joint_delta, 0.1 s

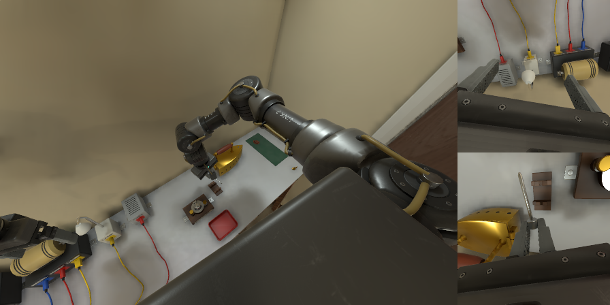R joints 83 11 -117 89 -73 -11 151, 500 -163 104, 4 -20 -98, -32 92 -20, 15. L joints 115 50 -121 130 -72 6 151, 410 330 300, 0 0 -100, 26 97 0, 110. Torso joints 871. Base. Camera 115 -39 761, 54 -32 -78, -51 -86 0

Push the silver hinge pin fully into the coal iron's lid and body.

R543490465545498530349485 L502499501500499502501500 T499 B500500500
